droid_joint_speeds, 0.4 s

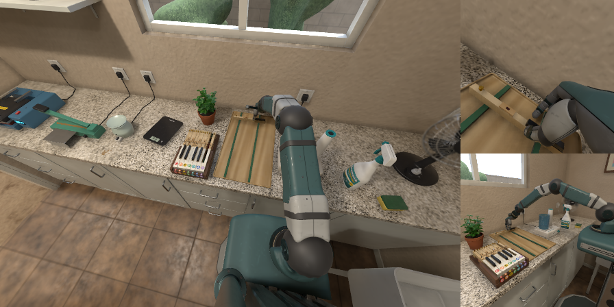R joints -11 61 64 17 17, 791 163 56, 0 18 -98, 100 -5 0, 9, tips 15 30 124, 15 64 125, 6 44 75. Torso joints 698. Base. Head 10 56. Camera 10 185 757, 55 10 -83, 17 -98 0

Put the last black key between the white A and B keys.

[0.00, 0.04, -0.02, -0.03, 0.00, 0.91, 0.000, 0.000, 0.000, 0.000, 0.000, 0.000, 0.000, 0.000, 0.000, 0.000, 0.000, 0.000, 0.000, 0.00, 0.00]
